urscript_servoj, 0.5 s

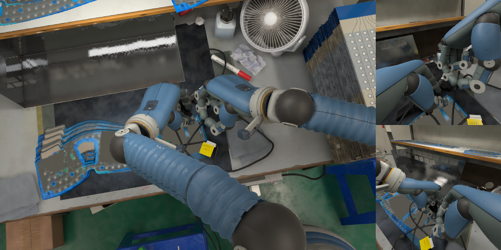R joints 96 -16 84 49 88 51 -119, 726 397 106, -22 37 -90, 95 30 -10, 0, tips 30 62 177, 34 86 179, 11 72 101, -19 70 89. L joints 121 9 -33 80 -91 61 90, 778 449 40, -3 -39 -92, -97 24 -7, 4, tips 25 -54 198, 29 -96 200, 11 -70 120, -18 -65 106. Torso joints 97. Camera 495 495 1066, 23 -4 -97, -18 -98 0
servoj([1.6758, -0.2782, 1.4599, 0.8565, 1.5318, 0.8825, -2.0835]) # right
rq_move(255) # right
set_thumb([0.030, 0.062, 0.177]) # right
set_index([0.034, 0.086, 0.179]) # right
set_middle([0.011, 0.072, 0.101]) # right
set_ring([-0.019, 0.070, 0.089]) # right
servoj([2.1070, 0.1597, -0.5735, 1.3951, -1.5962, 1.0588, 1.5702]) # left
rq_move(249) # left
set_thumb([0.025, -0.054, 0.198]) # left
set_index([0.029, -0.096, 0.200]) # left
set_middle([0.011, -0.070, 0.120]) # left
set_ring([-0.018, -0.065, 0.106]) # left
set_torso([0.097])

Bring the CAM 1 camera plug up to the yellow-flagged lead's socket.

set_thumb([0.031, 0.071, 0.173]) # right
set_index([0.035, 0.077, 0.174]) # right
set_middle([0.011, 0.072, 0.100]) # right
servoj([2.1003, 0.1386, -0.5878, 1.3830, -1.6192, 1.0509, 1.5894]) # left
rq_move(240) # left
set_thumb([0.024, -0.048, 0.199]) # left
set_index([0.029, -0.097, 0.200]) # left
set_middle([0.011, -0.071, 0.119]) # left
set_ring([-0.018, -0.065, 0.107]) # left
